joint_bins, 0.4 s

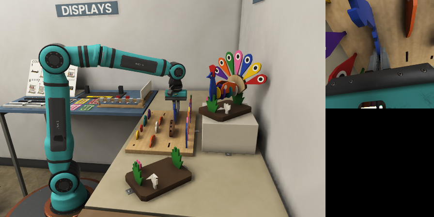R joints -3 2 104 0 74 -64, 667 27 903, 0 0 -100, -92 40 0, 5. Camera 332 -1068 1351, 22 91 -35, 97 -24 -4

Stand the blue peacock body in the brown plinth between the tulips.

129 126 117 128 142 128 1
